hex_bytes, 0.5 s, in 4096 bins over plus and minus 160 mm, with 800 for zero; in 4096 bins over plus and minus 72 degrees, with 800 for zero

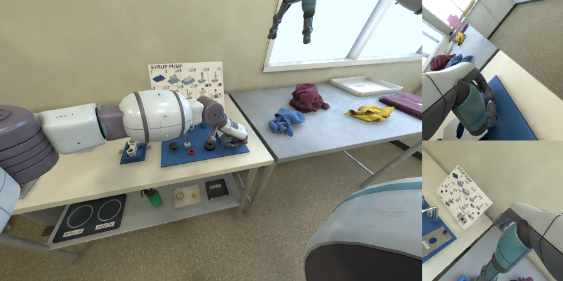R 279 68 631, 0 100 0, -54 0 84, 119, tips 21 -14 152, 30 130 154, 6 130 155. L 101 474 473, -3 97 23, -99 0 -13, 0, tips 24 -44 133, 27 -71 135, 9 -54 83. Base. Camera 478, 0 68 73, 100 0 0

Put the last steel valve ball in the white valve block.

80080080080080080000080080080080080080080080080084198F54E7FC81B7C6FFF7F88118108008008008007F3821800800800
